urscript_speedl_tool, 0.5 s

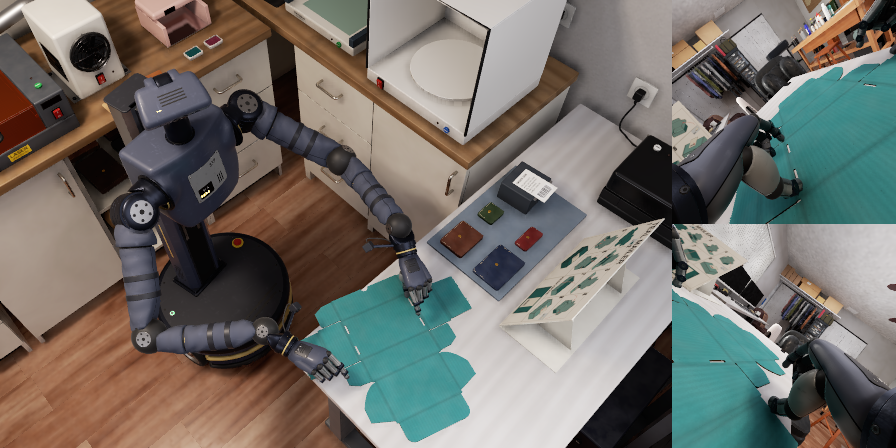R -21 1583 609, 58 74 -33, 64 -67 -37, 31, tips 15 16 124, 15 80 125, 6 44 75, -10 40 67, -22 39 60. L 193 1585 819, 12 93 -36, -29 38 88, 43, tips 15 -7 124, 15 -87 125, 6 -44 75, -10 -40 66, -21 -39 60. Base. Camera 2418, -1 82 57, 100 1 0

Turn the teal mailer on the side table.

speedl(in_tool([0.058, -0.109, -0.097, -0.01, -0.05, 0.05]), a=5) # right
rq_move(145) # right
set_thumb([0.002, -0.006, -0.001]) # right
set_index([0.000, 0.000, 0.000]) # right
set_middle([0.000, 0.000, 0.000]) # right
set_ring([0.000, 0.000, 0.000]) # right
set_little([0.000, 0.000, 0.000]) # right
speedl(in_tool([0.000, 0.000, 0.000, 0.00, 0.00, 0.00]), a=5) # left
rq_move(136) # left
set_thumb([0.000, 0.000, 0.000]) # left
set_index([0.000, 0.000, 0.000]) # left
set_middle([0.000, 0.000, 0.000]) # left
set_ring([0.000, 0.000, 0.000]) # left
set_little([0.000, 0.000, 0.000]) # left
set_base([0.000, 0.000, 0.000])
